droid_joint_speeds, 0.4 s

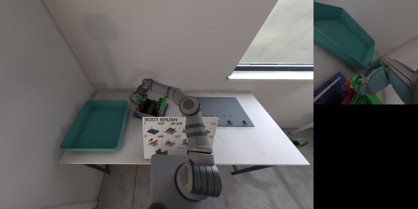R joints 6 71 65 61 -37 48 -42, 552 321 141, 1 1 -100, 20 98 1, 30, tips 13 13 104, 20 55 105, 6 56 105. Torso joints 581. Base. Head 0 50. Camera 17 159 749, 64 0 -77, 0 -100 0

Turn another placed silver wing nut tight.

[0.00, 0.01, 0.00, -0.04, 0.01, 0.04, -0.03, 0.76, -0.001, 0.014, 0.003, 0.000, -0.002, 0.002, 0.001, -0.001, 0.004, 0.000, 0.000, 0.000, 0.000, 0.00, 0.00]
